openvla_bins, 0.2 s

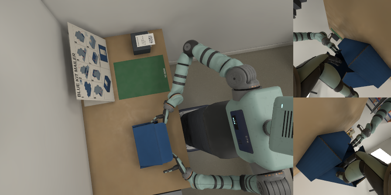R 32 151 1100, -94 32 -7, 33 93 -14, 0, tips 12 32 103, 17 42 105, 3 43 104. L 102 360 1067, -100 -1 -1, -1 99 -16, 81, tips 13 11 103, 18 -89 104, 3 -90 105. Base. Camera 1209, 2 -16 -99

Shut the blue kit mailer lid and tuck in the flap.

128 128 128 128 128 128 0 128 128 128 128 128 128 128 128 128 140 148 123 130 140 141 255 128 128 128 128 128 128 128 128 128 128 128 128
